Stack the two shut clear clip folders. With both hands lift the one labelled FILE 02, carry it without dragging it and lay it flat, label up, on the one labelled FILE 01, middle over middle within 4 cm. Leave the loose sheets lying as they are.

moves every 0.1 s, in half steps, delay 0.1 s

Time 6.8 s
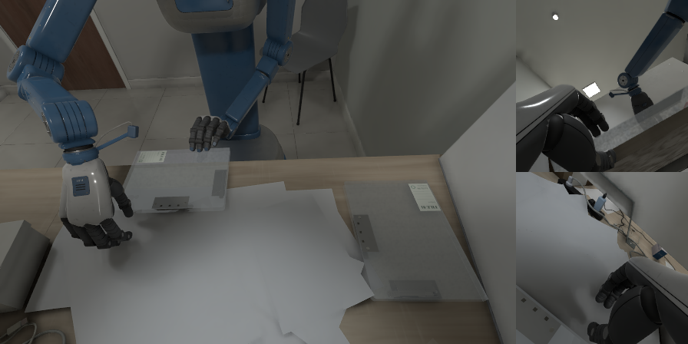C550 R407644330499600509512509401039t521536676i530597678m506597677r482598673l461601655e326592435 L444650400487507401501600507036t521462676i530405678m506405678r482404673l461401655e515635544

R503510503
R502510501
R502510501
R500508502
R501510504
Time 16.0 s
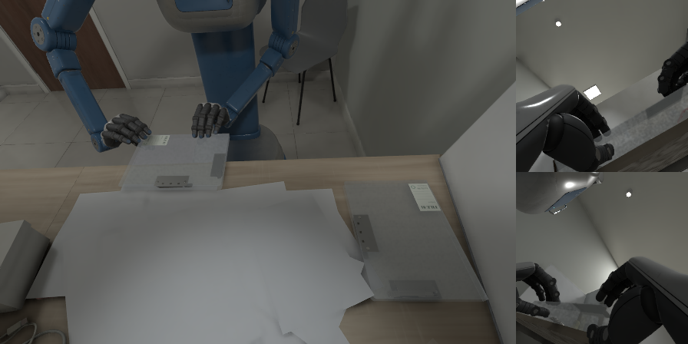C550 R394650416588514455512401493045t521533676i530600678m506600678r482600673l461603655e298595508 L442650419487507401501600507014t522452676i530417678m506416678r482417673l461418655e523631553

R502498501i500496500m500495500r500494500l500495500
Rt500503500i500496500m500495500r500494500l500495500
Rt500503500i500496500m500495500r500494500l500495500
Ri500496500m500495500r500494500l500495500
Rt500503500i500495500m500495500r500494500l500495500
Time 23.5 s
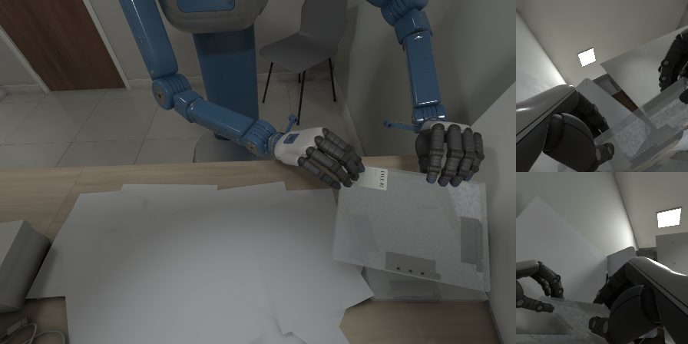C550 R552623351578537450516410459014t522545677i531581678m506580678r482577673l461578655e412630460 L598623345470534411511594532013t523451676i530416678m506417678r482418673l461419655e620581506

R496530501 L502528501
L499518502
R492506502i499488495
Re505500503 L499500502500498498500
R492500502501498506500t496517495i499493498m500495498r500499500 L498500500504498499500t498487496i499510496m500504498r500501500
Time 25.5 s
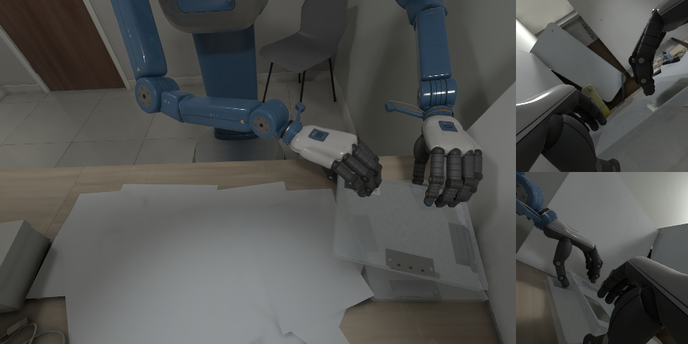C550 R558635353549582470567442453079t522511675i530612678m506612678r482613673l461616655e409616434 L599635344489582444515558580075t521482676i530386678m506386678r482385673l461383655e626568506

R509502502505494519500m500505500r500505500l500505500e502438428 L496502499519496495500
R504500501505496511500t500498501e503456450 L496498509t500503500
R502498500t500502501e501472471 L498494519t500504501
R500498502t500504501e502482481 L498494527
R499504502t500506501e498484484 L499494529
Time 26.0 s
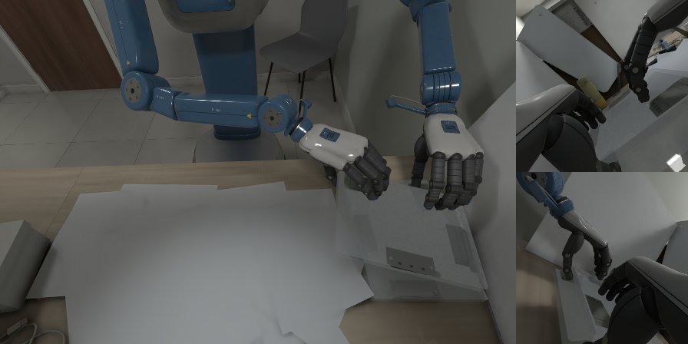C550 R559636353542587474573450454089t521506676i530617678m506617678r482618673l461621655e408607424 L599635346491587451514550585081t521485677i530383678m506383678r482382673l461380655e627566506

R497514503t500506501e497488488 L496494528
R491518506t500506500e494492491 L498492525t500499500
R484514512t500505500e486496493 L497490521
R477506516t500504500e478500495 L496486517
R470500519e473504500 L497486515
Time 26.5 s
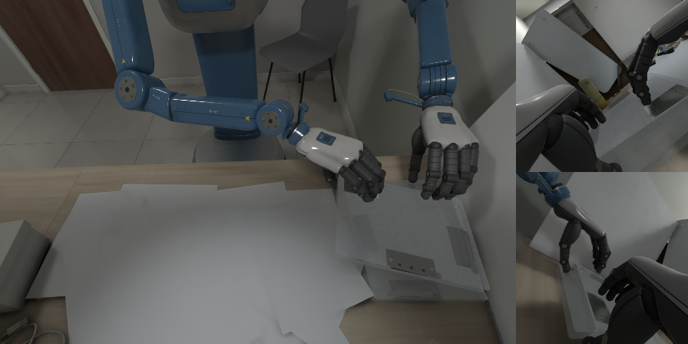C550 R556640354542587473573450454082t522513676i530617678m506617678r482618673l461621655e404606422 L599634352491586450514550585081t521485677i530383678m506383678r482382673l461380655e627565512

R472496519500500500500e478506503 L497488515
Re490502500
hold
hold
Rt500501500
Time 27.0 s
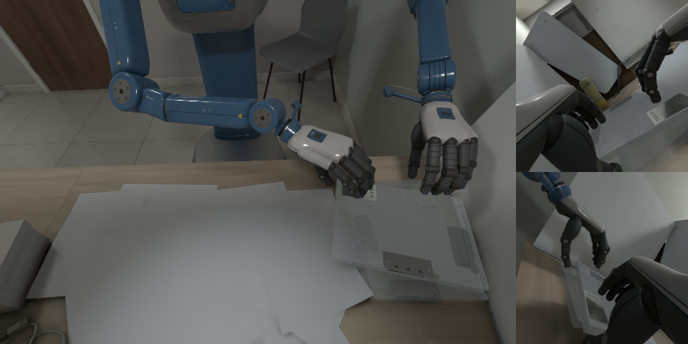C550 R553640357542587473573450454081t522515677i530617678m506617678r482618673l461621655e400607423 L599633354491587451514550585080t521485677i530383678m506383678r482382673l461380655e628564513

R497498503
hold
R495498503 L495494503
R495496503 L495494503
hold
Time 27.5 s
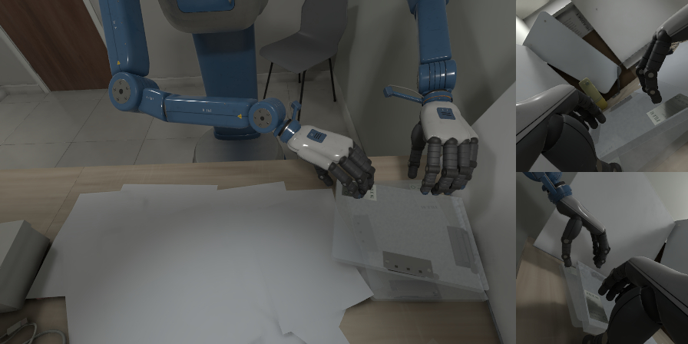C550 R552640357542587473573450454080t522515677i530617678m506617678r482618673l461621655e400608423 L599633354491587451514550585080t521485677i530383678m506383678r482382673l461380655e628564513

L497496503
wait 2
R484488510497500495500 L498488517496500499500
R468476520494500491500 L498480533490500500500
R453466529493500487500 L497476550486500503500
R451460534491500486500 L501472555482500504500
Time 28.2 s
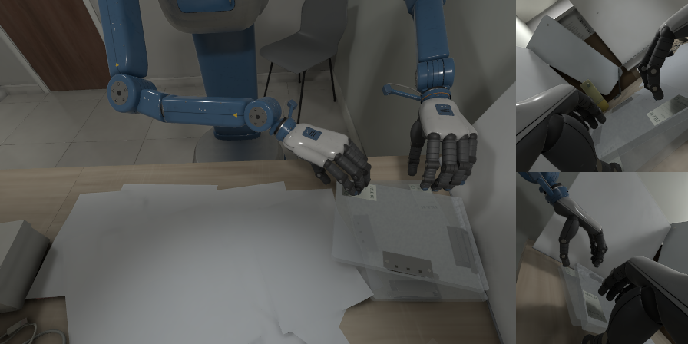C550 R549636359546584471571446455080t522515677i530617678m506617678r482618673l461621655e393612427 L599630358491584447514554583080t521485677i530383678m506383678r482382673l461380655e626566522

R443458536490500484500 L502470559480500503500
R437454539489500480500 L502468563478500503500
R433452540489500480500 L501464567478500503500
R434452542489500480500 L502462569478500503500e484484572
R441454536490500482500 L502468563481500505500e489478556
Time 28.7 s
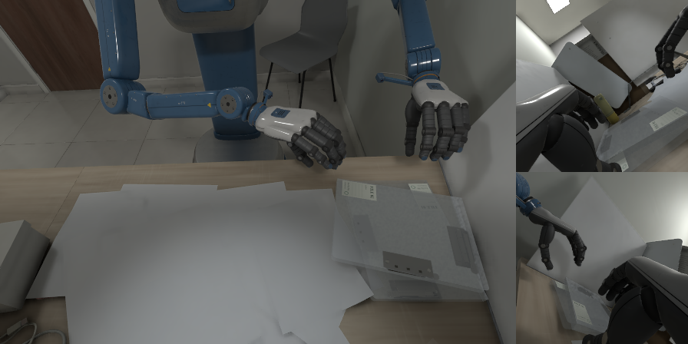C550 R534624368558572463561431461080t522515677i530617678m506617678r482618673l461621655e376622442 L600621373489572431512569571080t521485677i530383678m506383678r482382673l461380655e620567543

R453466529491500486500 L501476547484502504500e491484539
R472478519494498491500 L501486529490502502500e494492520
R487490507 L498492511e501494504
Le505494497
hold
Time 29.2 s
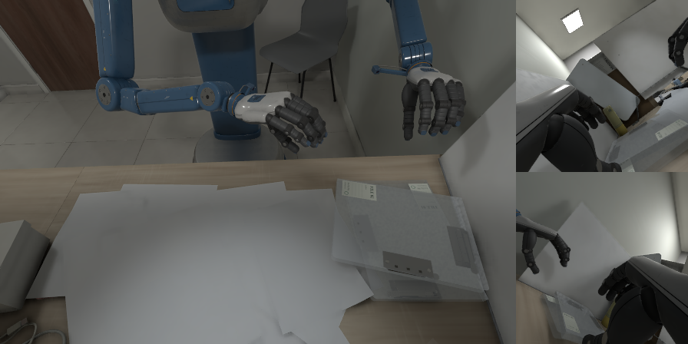C550 R526617374565564459555423466080t522515677i530617678m506617678r482618673l461621655e369624448 L600616382487564425511576564080t521485677i530383678m506383678r482382673l461380655e618565550

L499496502
hold
R497498503
hold
hold
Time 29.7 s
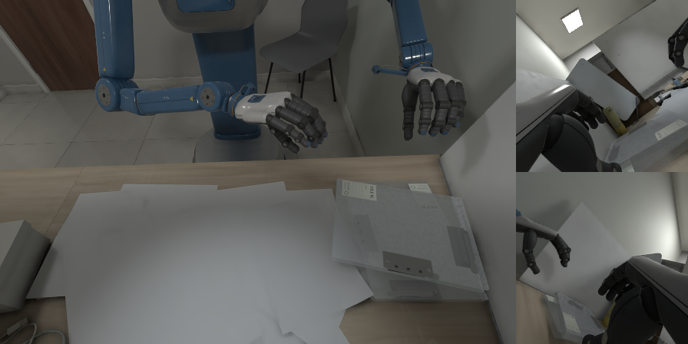C550 R526617374565564459555423466080t522515677i530617678m506617678r482618673l461621655e369624448 L600616382487565425511576564080t521485677i530383678m506383678r482382673l461380655e619565550

hold
hold
hold
hold
hold
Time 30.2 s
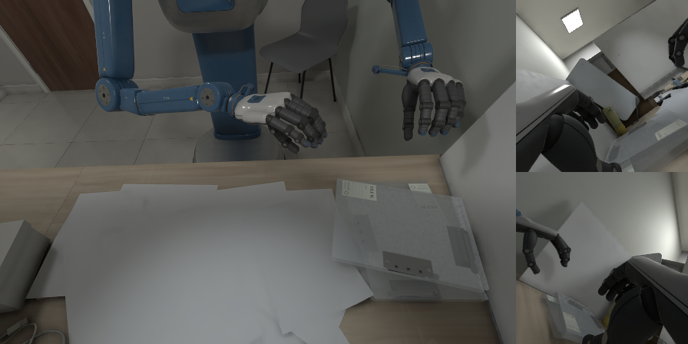C550 R526618374565564459555424466080t522515677i530617678m506617678r482618673l461621655e369624448 L600616381487565425511576564080t521485677i530383678m506383678r482382673l461380655e619565550

hold
hold
hold
hold
hold
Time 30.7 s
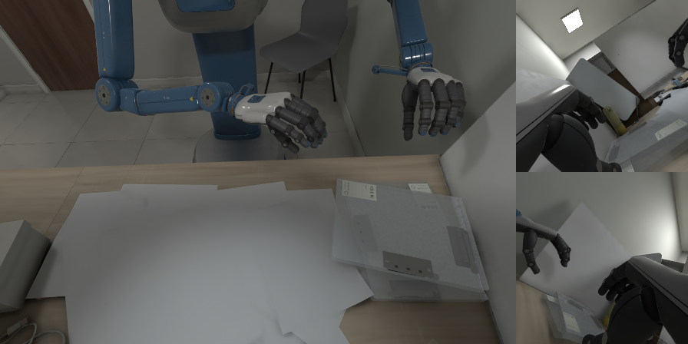C550 R526618374565564459555424466080t522515677i530617678m506617678r482618673l461621655e369624448 L600616381487565425511576564080t521485677i530383678m506383678r482382673l461380655e619565550

done
